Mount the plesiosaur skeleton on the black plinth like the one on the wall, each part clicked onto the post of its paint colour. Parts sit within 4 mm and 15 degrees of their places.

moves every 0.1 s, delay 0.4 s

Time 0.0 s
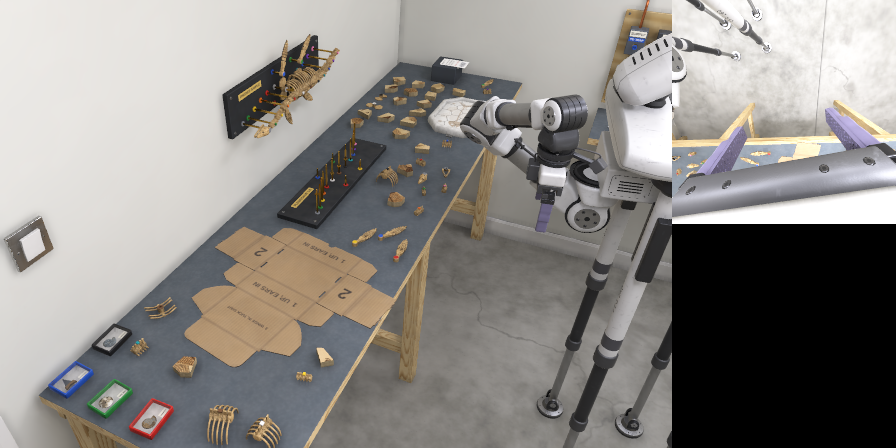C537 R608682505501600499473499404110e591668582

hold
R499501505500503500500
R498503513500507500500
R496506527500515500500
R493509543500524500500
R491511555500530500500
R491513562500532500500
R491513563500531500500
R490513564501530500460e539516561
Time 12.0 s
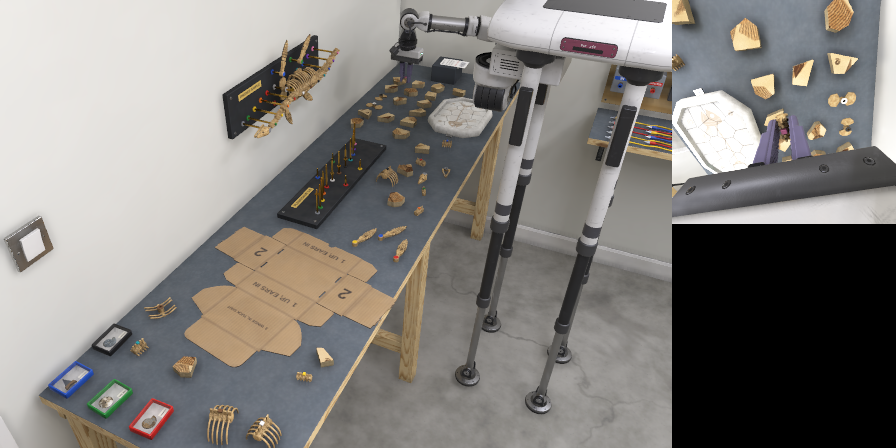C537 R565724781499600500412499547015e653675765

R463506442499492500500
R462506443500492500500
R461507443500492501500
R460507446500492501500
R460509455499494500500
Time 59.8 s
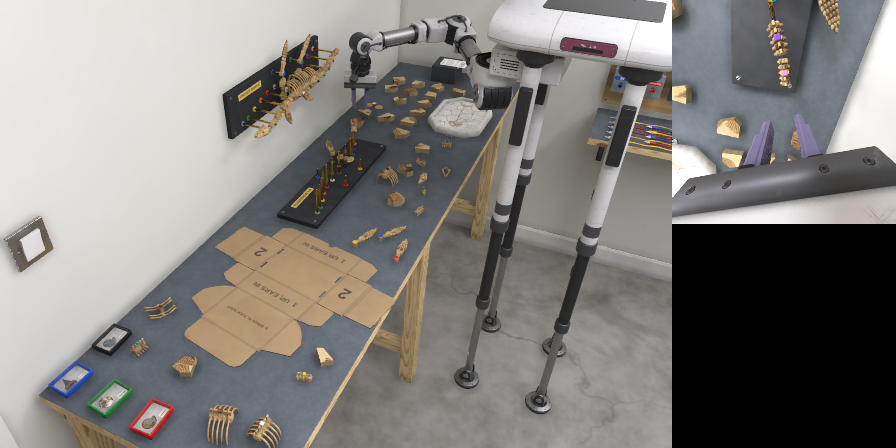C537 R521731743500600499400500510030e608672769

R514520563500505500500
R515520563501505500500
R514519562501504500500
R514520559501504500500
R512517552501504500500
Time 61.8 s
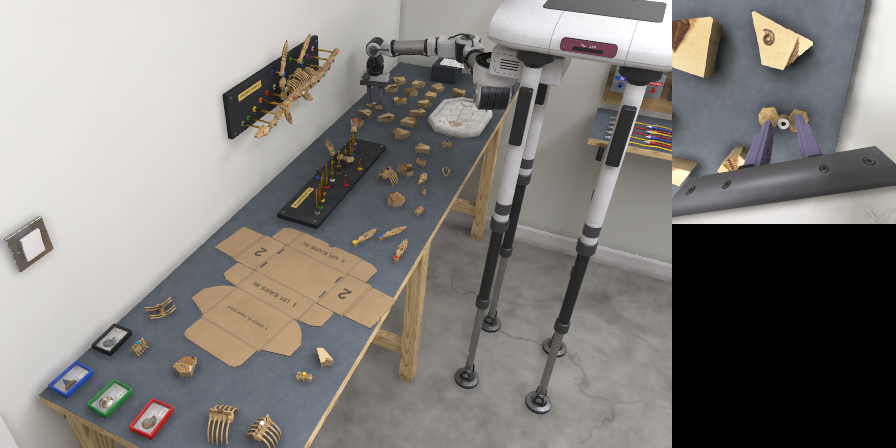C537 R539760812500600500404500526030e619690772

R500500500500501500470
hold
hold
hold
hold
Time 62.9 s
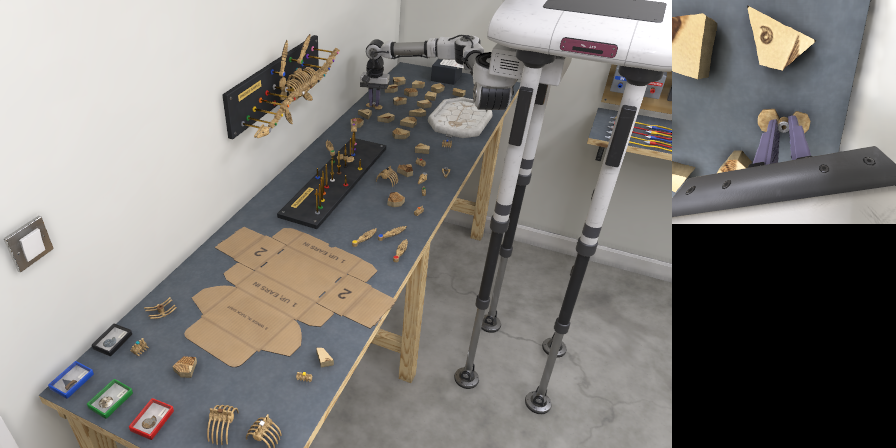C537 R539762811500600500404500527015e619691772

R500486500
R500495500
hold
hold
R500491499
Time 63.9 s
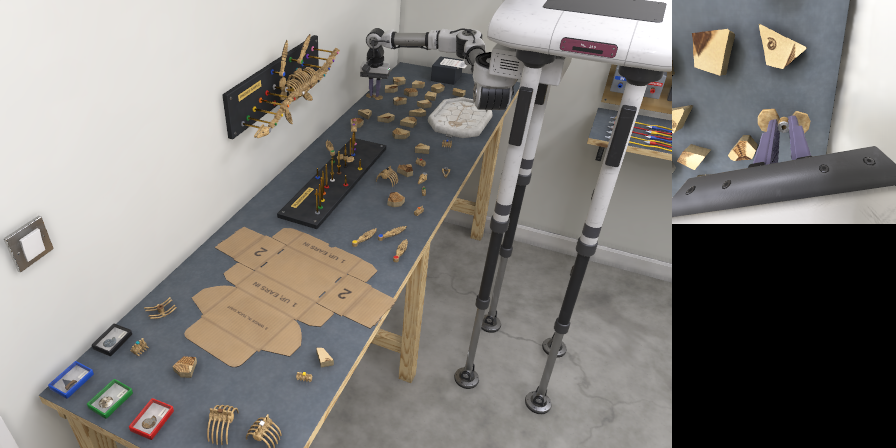C537 R539749811500600500404500527015e620686772

R490484435499498500500
R488487433
R487490432499498500500
R486491432
R485493432500498500500
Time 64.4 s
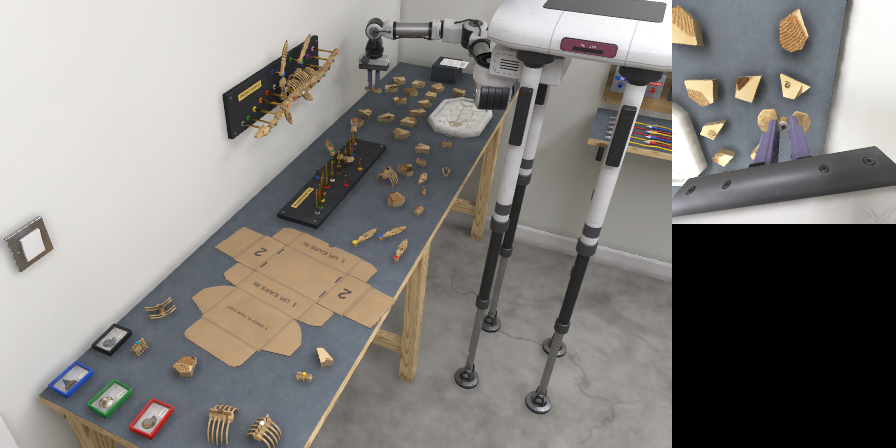C537 R536735792500600500403500525015e623677771

R484493433
R484493433499498500500
R483493434
R482494433499499500500
R481495434500498500500
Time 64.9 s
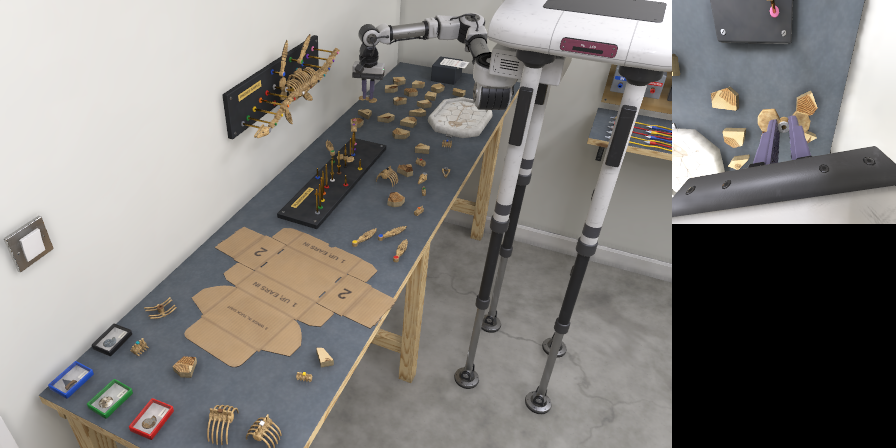C537 R529731761500600500403500523015e619671770

R481495434
R480495435500498500500
R479495435
R479496435
R478497435499498500500
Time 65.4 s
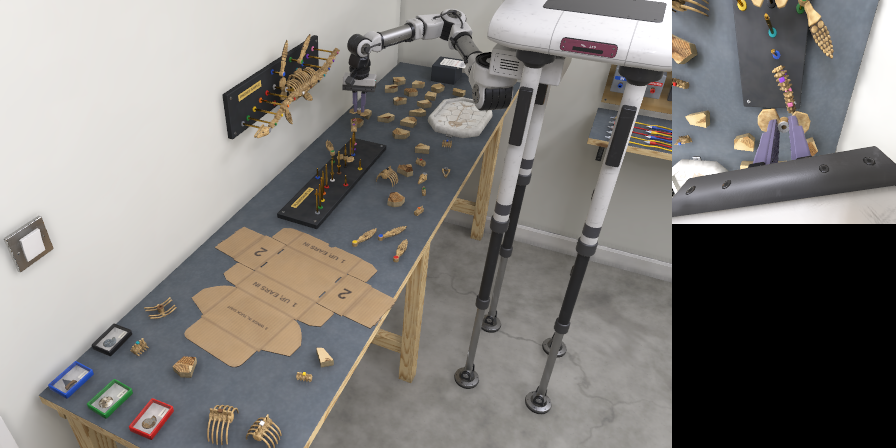C537 R518727724500600500402500519015e600666766

R477498435
R476499436500498501500
R476502438
R478509447500499501500
R482516460
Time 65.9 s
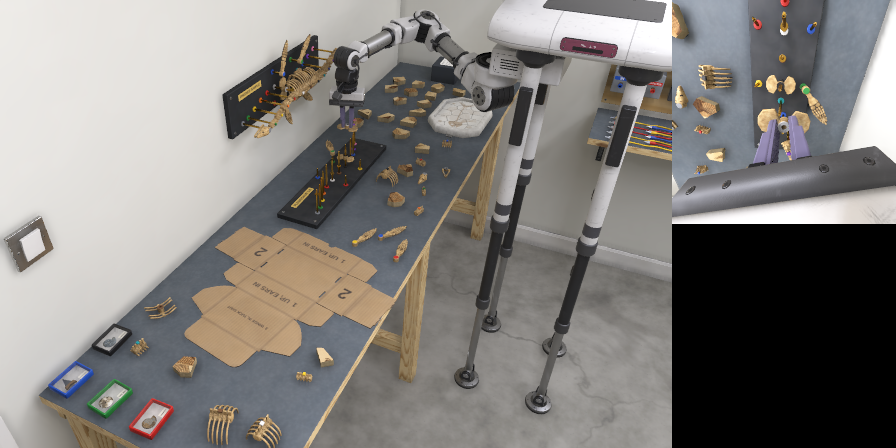C537 R507725690501600499401501517015e575663754

R489521477499499500500
R495520491
R499513499
hold
hold
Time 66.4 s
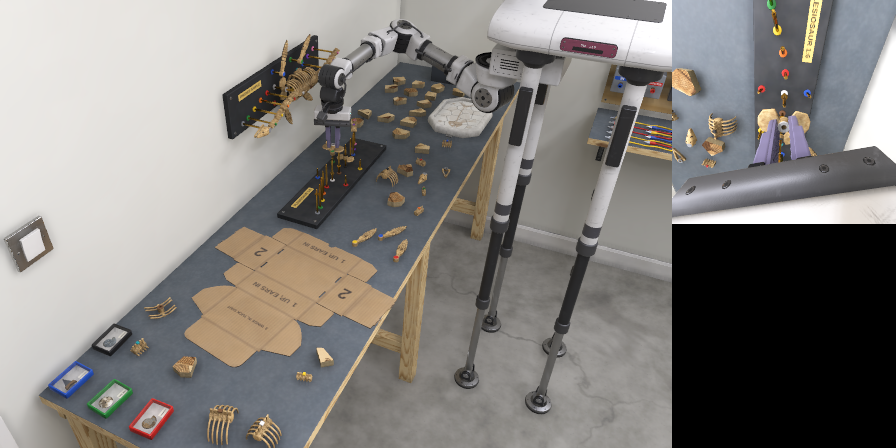C537 R496729664501600500401501515015e554665734

hold
R500502499
R500504499501499500500
R500507499
R500508500
R500513500
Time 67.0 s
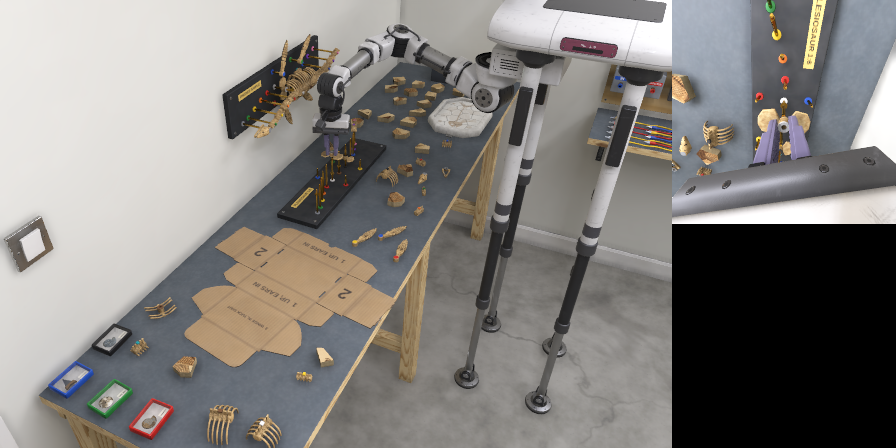C537 R495734663500600499401501515015e551668733

R500517500
R500520500
R500520500
R500520500
R500519500
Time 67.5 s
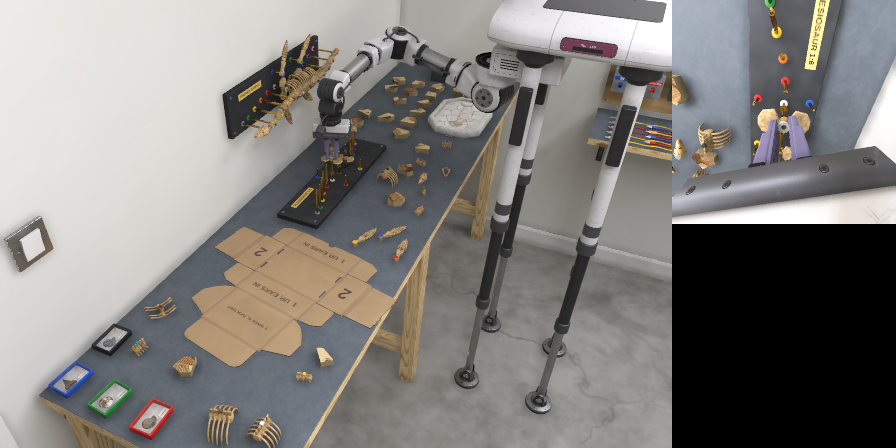C537 R495739663501600500401501514015e550669733

R500516500
R500513500
R500514500
R500519500500500500500
R500520500
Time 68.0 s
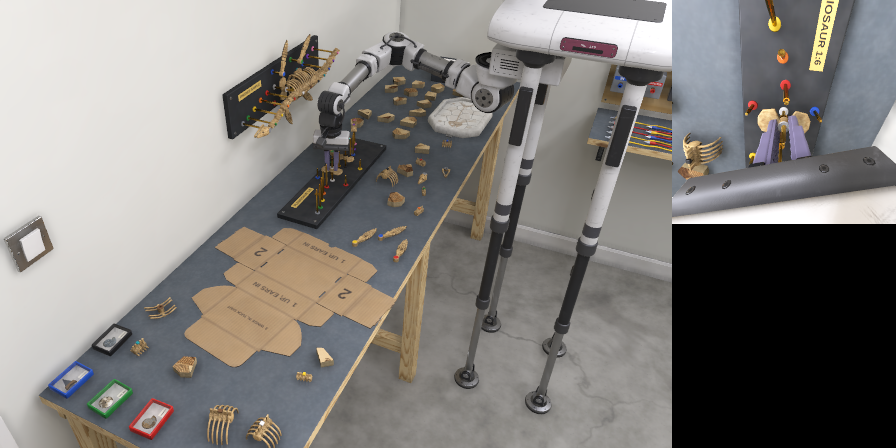C537 R495749663501600500401501514015e549674733

R500518500
R500511500
R500504500
R500500500
R500498500
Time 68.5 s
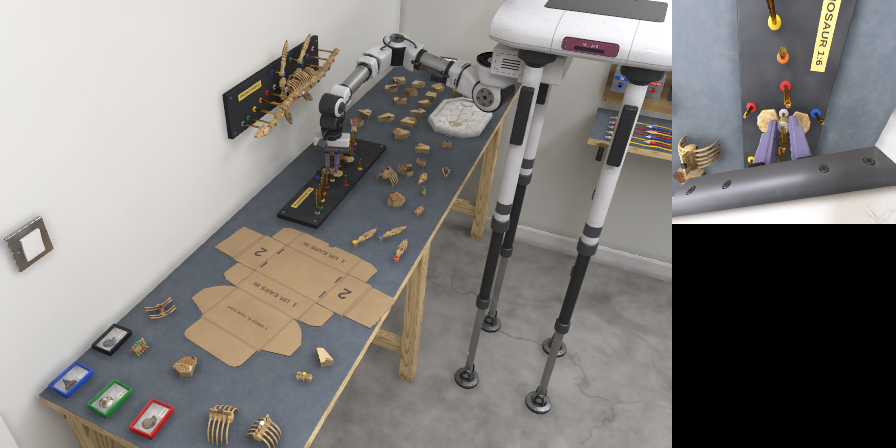C537 R495750663499600500401499514015e549675733

R500497500
hold
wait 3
R500500500500500500500
hold
hold
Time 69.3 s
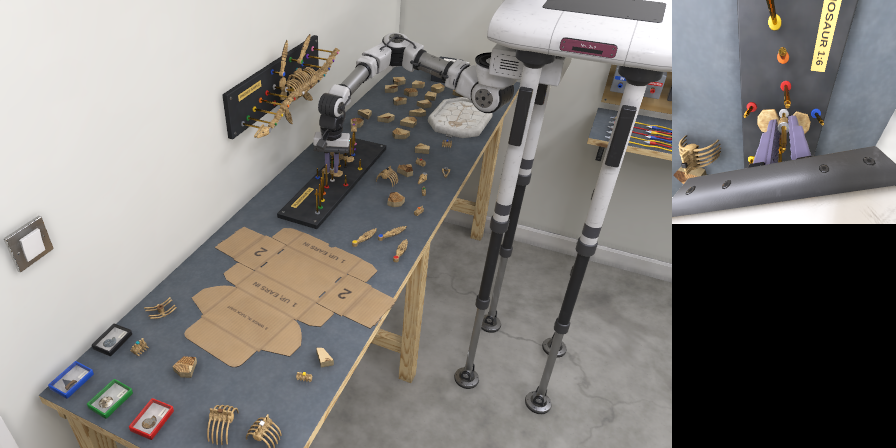C537 R495750663500600500401500514015e549675733

hold
R500500500500500500510
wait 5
R500496500
R500487500
R501474500
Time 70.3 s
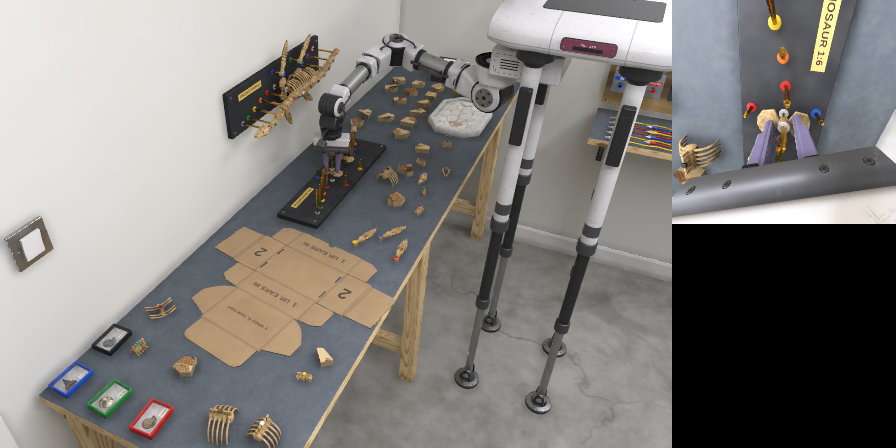C537 R495750663500600500401500513025e549675733

R502459499500501500500
R507454495500502500500
R518464489500505500500
R531481482500509499504
R544498474500513499500
R554510468500515500500e498498496
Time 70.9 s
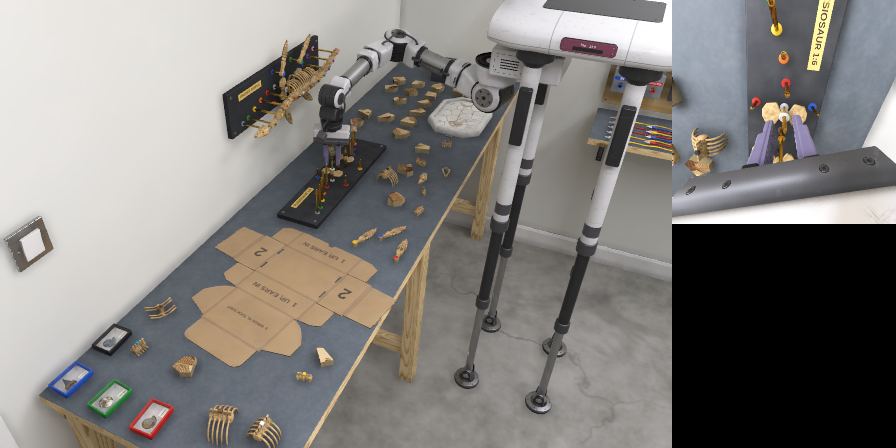C537 R495740663500600500401500514025e550670733

R558518466500516500500e492510494
R557521466500516500500e489510489
R556522466500516500500
R556523467500516500500
R556523467499516499500
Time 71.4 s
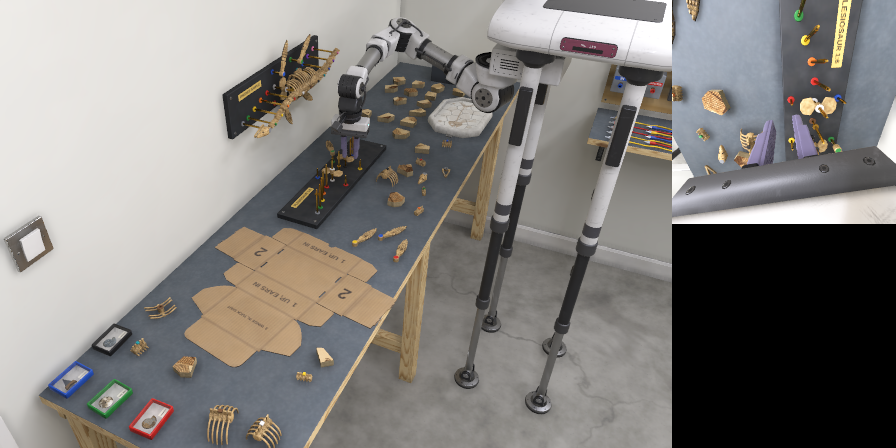C537 R512732652500600500405500531029e552663732

R556523467499516499500
R553523468500515500500
R547520472500513500500
R534514480500510500500
R521508489499506499500
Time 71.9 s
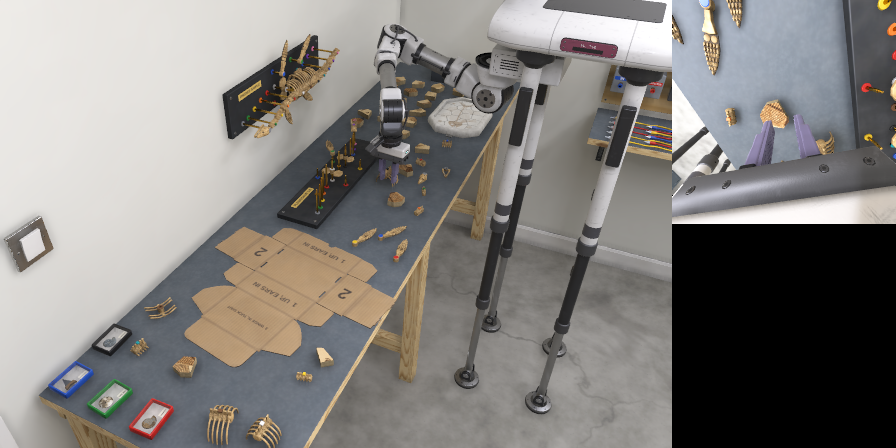C537 R541743634500600500417500556029e545665721

R509504495499503499500
hold
hold
hold
R499506500
